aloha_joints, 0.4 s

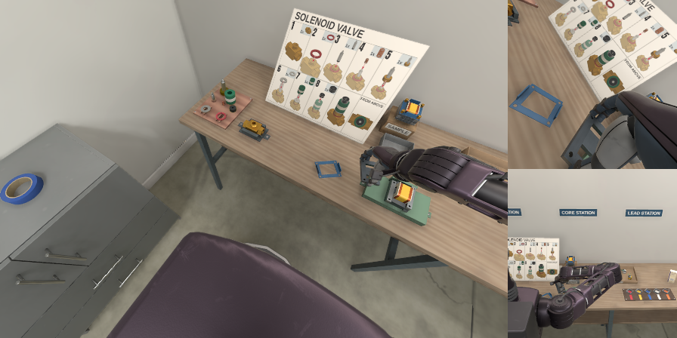R joints 90 47 -110 116 46 -50 63, 493 -96 773, 1 1 -100, 91 42 1, 66, tips 12 1 104, 19 80 106, 5 79 105, -9 35 47, -18 35 43. Torso joints 531. Base. Camera 107 33 1235, 42 26 -87, 53 -85 0
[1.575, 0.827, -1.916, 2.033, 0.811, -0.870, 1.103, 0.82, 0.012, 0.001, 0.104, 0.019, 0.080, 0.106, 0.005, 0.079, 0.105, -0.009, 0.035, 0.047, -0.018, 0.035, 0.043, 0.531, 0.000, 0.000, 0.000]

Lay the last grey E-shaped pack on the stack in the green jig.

[1.526, 0.910, -1.914, 2.060, 0.688, -1.021, 1.359, 0.64, 0.014, 0.033, 0.101, 0.019, 0.064, 0.107, 0.004, 0.061, 0.103, -0.009, 0.035, 0.047, -0.018, 0.035, 0.042, 0.531, 0.000, 0.000, 0.000]
